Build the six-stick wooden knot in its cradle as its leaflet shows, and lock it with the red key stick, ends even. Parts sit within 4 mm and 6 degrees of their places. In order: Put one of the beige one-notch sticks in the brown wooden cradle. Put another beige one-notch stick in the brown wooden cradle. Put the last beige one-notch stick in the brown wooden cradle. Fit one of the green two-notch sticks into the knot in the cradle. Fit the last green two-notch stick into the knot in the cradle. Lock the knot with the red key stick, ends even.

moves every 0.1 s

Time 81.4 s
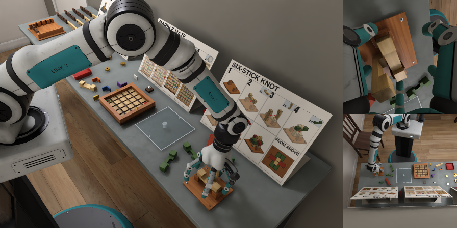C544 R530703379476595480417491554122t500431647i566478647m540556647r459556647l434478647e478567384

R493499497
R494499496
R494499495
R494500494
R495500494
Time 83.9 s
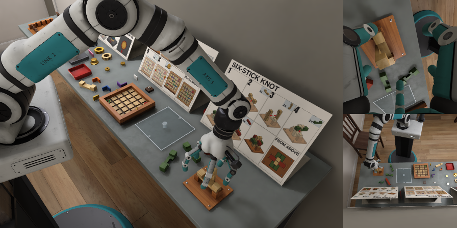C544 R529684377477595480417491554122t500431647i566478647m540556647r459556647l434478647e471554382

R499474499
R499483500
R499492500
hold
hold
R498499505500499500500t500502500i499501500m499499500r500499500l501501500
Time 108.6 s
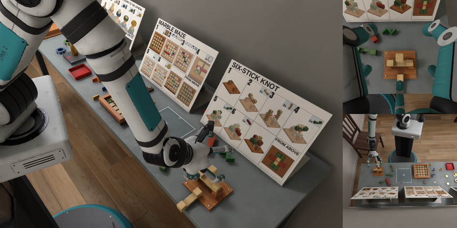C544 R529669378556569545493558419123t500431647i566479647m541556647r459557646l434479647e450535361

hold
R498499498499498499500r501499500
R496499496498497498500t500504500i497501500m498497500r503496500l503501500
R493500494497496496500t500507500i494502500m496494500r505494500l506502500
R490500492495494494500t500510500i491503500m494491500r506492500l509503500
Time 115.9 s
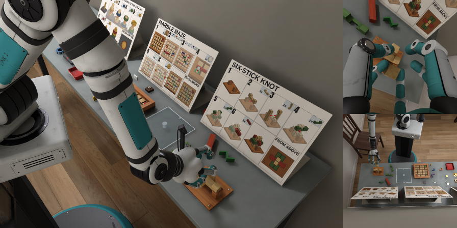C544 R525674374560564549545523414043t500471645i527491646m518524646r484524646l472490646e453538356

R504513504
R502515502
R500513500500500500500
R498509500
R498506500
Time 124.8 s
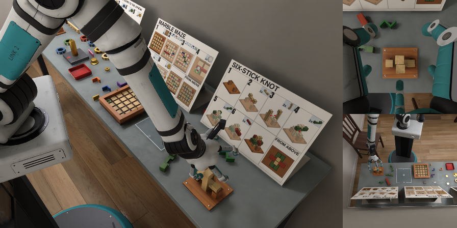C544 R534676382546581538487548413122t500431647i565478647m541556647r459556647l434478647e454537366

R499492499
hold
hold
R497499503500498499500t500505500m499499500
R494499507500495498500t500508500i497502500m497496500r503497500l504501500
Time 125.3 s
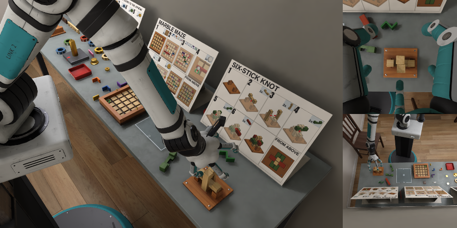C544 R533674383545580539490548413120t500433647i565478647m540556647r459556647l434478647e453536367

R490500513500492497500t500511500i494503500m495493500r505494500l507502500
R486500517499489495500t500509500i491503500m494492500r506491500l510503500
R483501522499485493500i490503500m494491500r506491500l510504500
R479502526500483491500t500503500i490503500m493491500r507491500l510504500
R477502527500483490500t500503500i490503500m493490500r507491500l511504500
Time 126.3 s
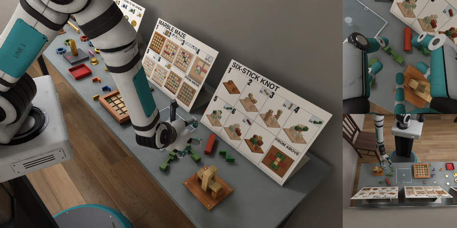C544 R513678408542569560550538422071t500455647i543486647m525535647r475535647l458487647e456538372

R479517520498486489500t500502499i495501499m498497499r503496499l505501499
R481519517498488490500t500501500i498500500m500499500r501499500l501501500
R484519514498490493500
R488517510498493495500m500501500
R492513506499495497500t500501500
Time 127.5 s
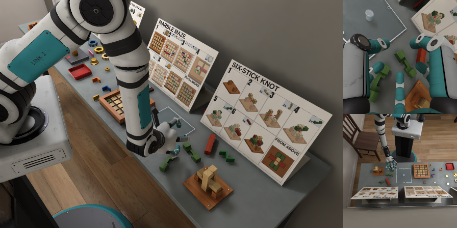C544 R503691418539564566572524435065t500459647i539487647m524533646r476533647l461488647e467550376

R500509499
R500515499
R500520499
R499521499
R499519499
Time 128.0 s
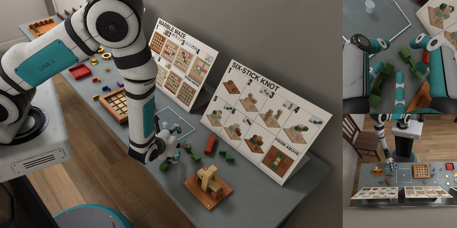C544 R503700418538564566572524435065t500459647i539487647m524533646r476533647l461488647e474558376

R499516499
R499513499
R499509499
R499505499
hold
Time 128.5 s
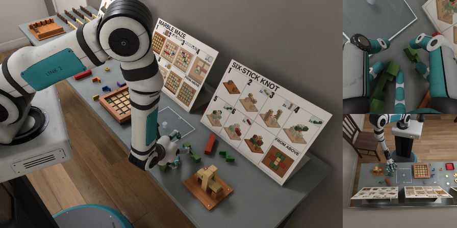C544 R503707418539564566572524435065t500459647i539487647m524533646r476533647l461488647e477565376

R500500500
hold
hold
R499499499t500502500i497501500m499499501r501498500l503501500
Rt500506500i494502500m497496500r503495500l506502500
Rm495493500
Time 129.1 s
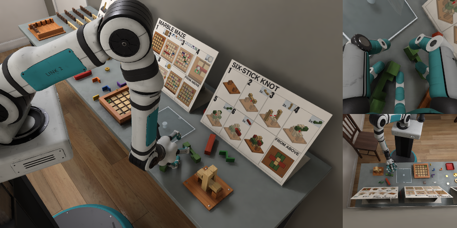C544 R503707418539564566572524435062t500461647i537488647m523532647r477531647l463488647e478565376

Rt500505500i494502500m497495500r503495500l506502500
Rt500505500i494502500m497495500r504495500l506502500
Rt500502499i496501499m499498499r502497499l504501499
Rt500503499i496502498m498497498r503497498l504501498
Rt500503499i496501498m498497498r502497498l504501498
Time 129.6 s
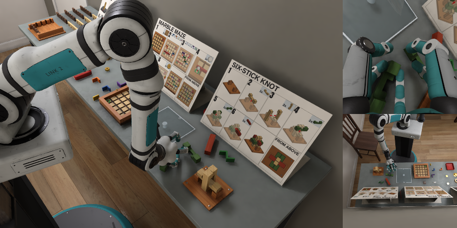C544 R503707418539564566572524435048t500468646i529490646m519526646r482526646l470490646e478565376

Ri497501499m498497500r502497499
hold
hold
Rr500498500
hold
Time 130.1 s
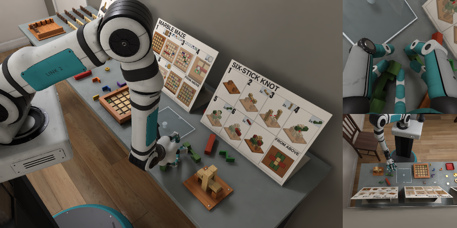C544 R503707418539564566572524435042t500470646i526491645m517523646r483525646l472489646e478565376

hold
R499495499
R498491498
R497484497
R497479496
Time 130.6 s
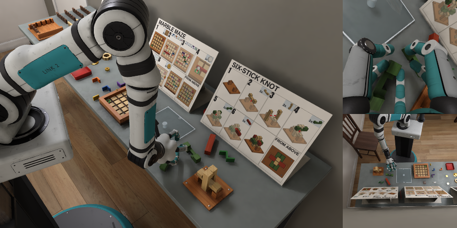C544 R503702417539564566572524435042t500470646i526491645m517523646r483525646l472489646e475561375

R497474494
R495472492
R494470490
R493469489
R493470489
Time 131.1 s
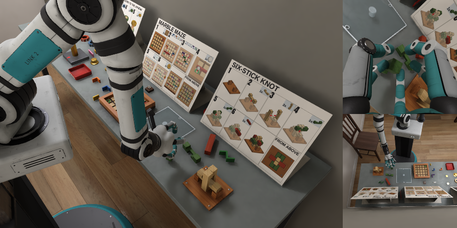C544 R500688412539564566572524435042t500470646i526491645m517523646r483525646l472489646e465546371

R494472490
R495479492
R496486495
R497493498
R499497499
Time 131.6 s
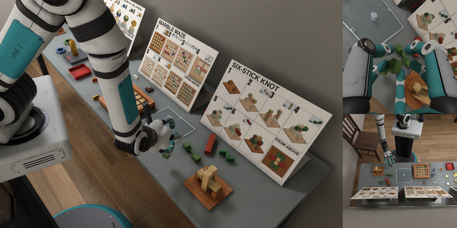C544 R498678409539564566572524435042t500470646i526491645m517523646r483525646l472490646e455538369

hold
hold
hold
R502494498499501500500
R505488496499502501500
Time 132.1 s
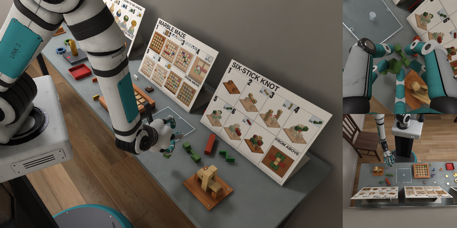C544 R499677409539565565571524434042t500470646i526491645m517523646r483525646l472490646e454537369

R510482494498503503500
R515478492497505504500
R522473488495509506500
R527471483493512508500
R532474479492516508500
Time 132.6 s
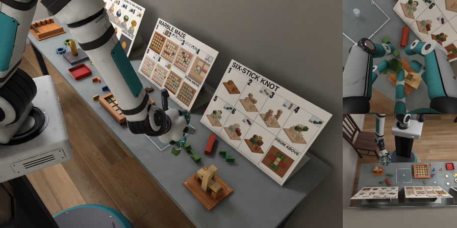C544 R511664402541574553557524422042t500470646i526491645m517523646r483525646l472489646e440527372

R536478476492520508500
R539483474493523506500
R539487473493525504500
R538492471494527502500
R539495469496529500500
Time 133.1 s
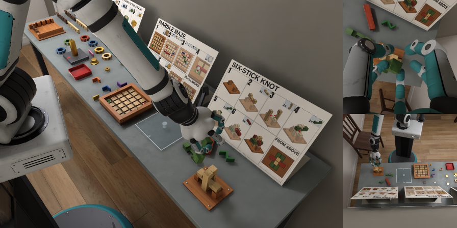C544 R532657386551583522514517402042t500470646i526491645m517523646r483525646l472489646e436525374

R538500467499529500500
R535503467502527499500
R525504474501521498500
R514504483499514499500
R509503488497510499500
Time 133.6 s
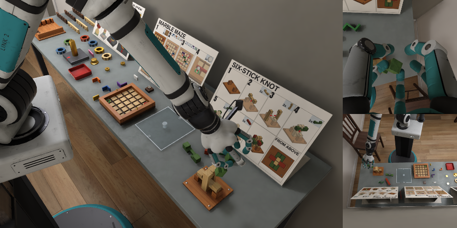C544 R547659372557582500476517404042t500470646i526491645m517523646r483525646l472489646e445530374

R509503490497509498500
R510503490497509498500
R509504489497509498500
R513507483497512496500
R520514473498519495500
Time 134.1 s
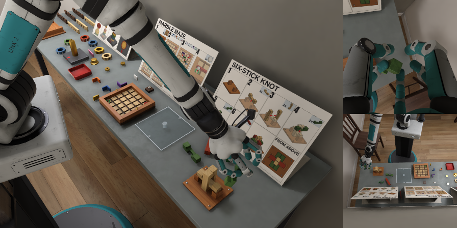C544 R554662364559579484457514411042t500470646i526491645m517523646r483525646l472489646e450534375

R526521467499522494500
R525526466499522493500
R521528470499519492500
R517529475499515493500
R512527481499511494500
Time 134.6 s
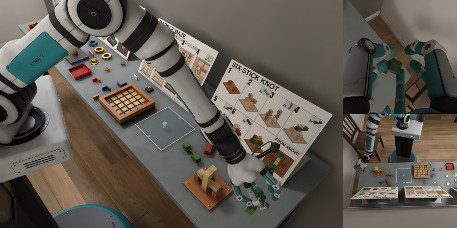C544 R567677347559572462431520431042t500470646i526491645m517523646r483525646l472489646e467549373

R507524488500507496500
R503518494500503497500
R501511497
R499505499
R499501500500500500500
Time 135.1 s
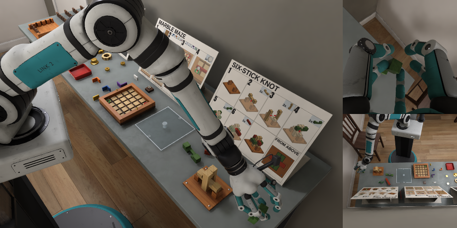C544 R569685345559569459429522434042t500470646i526491645m517523646r483525646l472489646e473557372

hold
hold
R501501499
R504504498499501501500
R505507497
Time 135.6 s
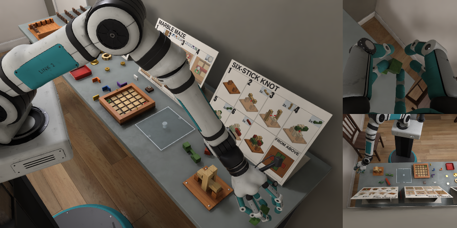C544 R570686344558570458428521434042t500470646i526491645m517523646r483525646l472489646e474559372

R504508498499501500500
R502507498
R499506500
R499504500500500500500
R499502500
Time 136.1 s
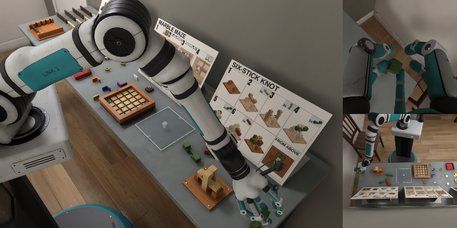C544 R571690344558569457427521435042t500470646i526491645m517523646r483525646l472489646e476563372

R498501500
R496500502
R494500503
R494500504l501502500
R495501503
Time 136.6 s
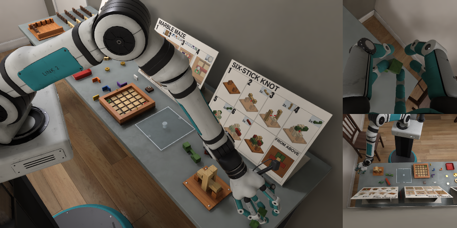C544 R569691345558569457427521434042t500470646i526491645m517523646r484525646l473490646e476562373

R496500502
R497500501
hold
hold
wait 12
Rt500497501i503499501m502503500r498501500l498500500
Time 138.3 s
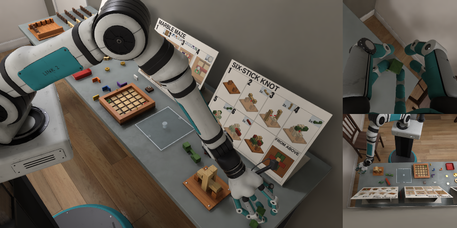C544 R568691346558569457427521434042t500470646i526491645m517523646r484525646l473490646e476562373

Rt500491501i509497501m505508501r494506501l491498501
Rt500487501i514496501m508512501r491510501l486497501
Rt500489500i513496500m508510500r492509500
Ri508497500l492498500
hold
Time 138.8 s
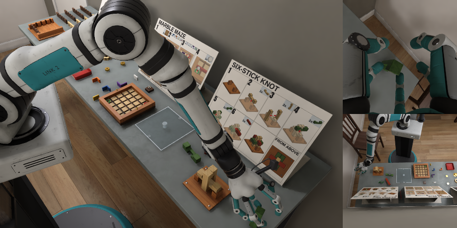C544 R569691346558569457427521434070t500457646i541487646m526535646r475534646l459487647e476562373

hold
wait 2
R499496500
R499492500
R499487500502499500500
R499484499504498501500
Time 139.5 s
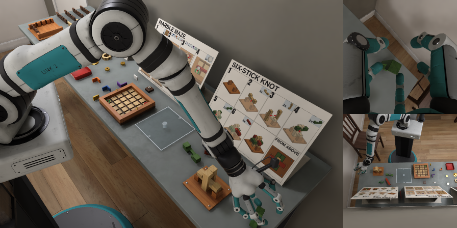C544 R569688346558570459428521434071t500456646i541486646m526535646r474535646l458487647e475560373

R499482499508496503500
R500482499513494503500
R500484499518492503500
R499488500521490504500
R499491501522488504500
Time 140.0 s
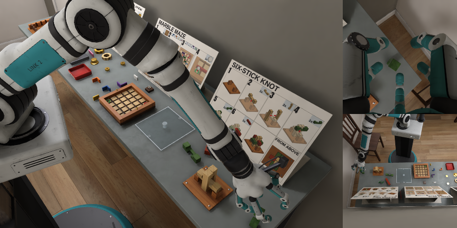C544 R569680346557581486434535433071t500456646i541486646m526535646r474535646l458487647e468551365

R499494502523486503500
R500497502524484502500
R501501502524483502500
R500506501524483502500
R498510500522484501500
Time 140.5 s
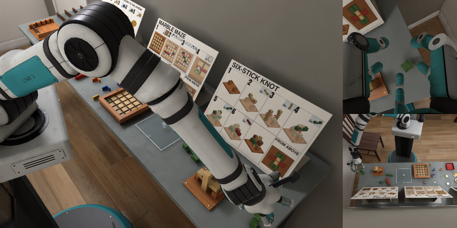C544 R569679349551580532449558436071t500456646i541486646m526535646r474535646l458487647e470559350

R496513499517487500500
R496515499512491500500
R497516500507494500500
R498514500503497500500
R499510501
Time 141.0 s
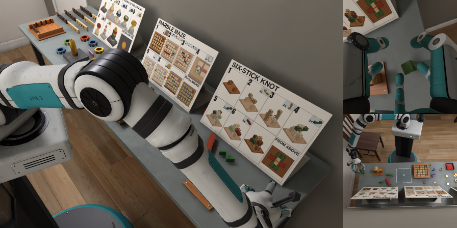C544 R568688349541570559460572443071t500456646i541486646m526535646r474535646l458487647e474573342

R499506501
R499503501
R499501500
hold
hold
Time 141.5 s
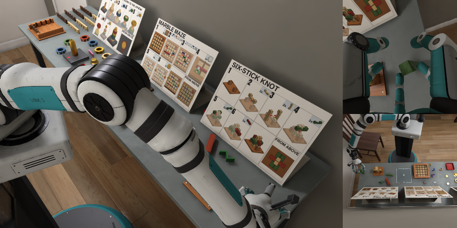C544 R568690349541570559460572443071t500456646i541486646m526535646r474535646l458487647e475575342

hold
hold
R498498501
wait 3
Rt500502500i498501500m499499500r501498500l503501500
Rt500506500i495502500m496496500r503496500l506502500
Rt500509500i492503500m494493500r505493500l509503500
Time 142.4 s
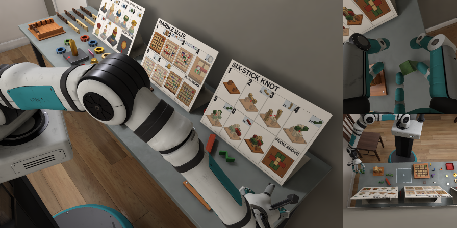C544 R568690349541570559460572443065t500460646i539487646m524533646r476533646l462488647e475575342

Rt500511500i490504500m493491500r507491500l510503500
Rt500504500i496502500m495492500r504495500l505501500
Rt500504500i496501500m498497500r503497500l505501500
Rt500501500i499500500r501499500l502500500
Rt500502499i497501499m499499499r502498499l503501499
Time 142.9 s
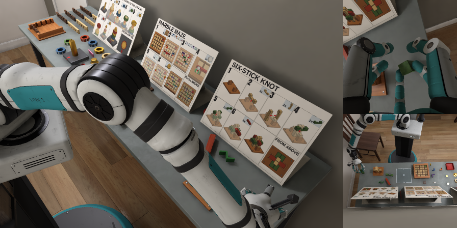C544 R568690349541570559460572443048t500468646i531490646m519526646r481526646l470490647e475575342

Rt500502499i497501499m498498499r502497499l503501499
Rr502498499
Rt500501500
hold
hold
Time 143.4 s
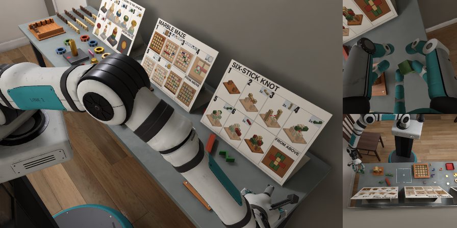C544 R568690349541570559460572443045t500470646i529491645m519525646r481525646l472491646e475575342

hold
hold
hold
hold
hold
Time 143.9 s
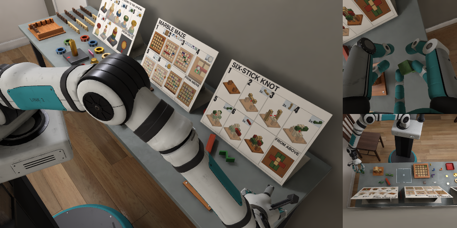C544 R568690349541570559460572443045t500470646i529491645m519525646r481525646l472491646e475575342

hold
hold
hold
hold
hold
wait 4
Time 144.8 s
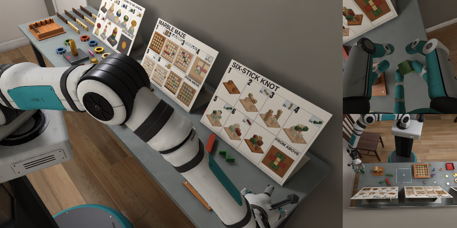C544 R568690349541570559460572443045t500470646i529491645m519525646r481525646l472491646e475575342

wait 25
R500499503
R501499505
R504500508
R506500510
R508501513
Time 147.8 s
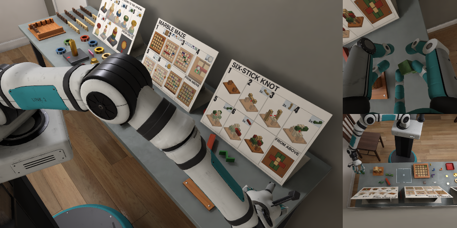C544 R570690353541570559460572443045t500470646i529491645m519525646r481525646l472491646e476576344

R510503515
R511505517
R512507518
R511510518
R510513517
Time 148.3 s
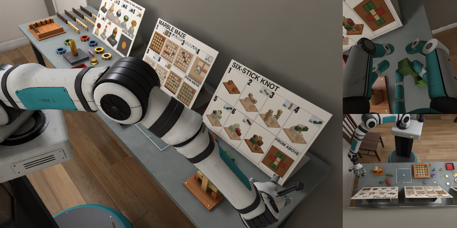C544 R576693361541570559460572443045t500470646i529491645m519524646r481524646l472491646e480581348

R510514515
R508515513
R506515510
R504514508
R503512506
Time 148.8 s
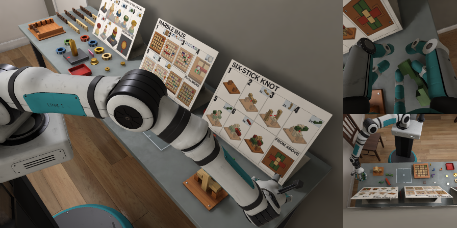C544 R581703368541570559460572443045t500470646i529491645m519524646r481524646l472491646e483590352

R501511504
R500507502
R499504501
hold
R499499500
